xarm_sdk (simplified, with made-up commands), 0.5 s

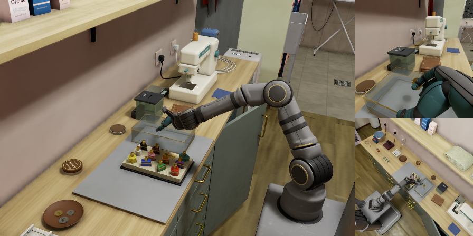R 634 -142 119, 72 3 -69, 5 -100 1, 29, tips 13 11 104, 13 68 105, 6 37 61. Base. Camera 159 1012 845, 29 -83 -48, -93 -36 6
arm.set_servo_cartesian([634.4, -142.4, 118.5, 178.9, -46.3, 3.8])
arm.set_gripper_position(307)
arm.move_thumb(12.6, 10.6, 104.5)
arm.move_index(12.8, 67.9, 105.0)
arm.move_middle(5.5, 36.8, 61.5)
base.move(0.0, 0.0, 0.0)

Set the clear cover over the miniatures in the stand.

arm.set_servo_cartesian([608.1, -210.3, 122.4, 179.9, -46.8, 4.4])
arm.set_gripper_position(317)
arm.move_thumb(12.7, 10.2, 104.4)
arm.move_index(12.7, 68.3, 104.9)
arm.move_middle(5.5, 37.0, 62.0)
base.move(0.0, 0.1, 0.0)
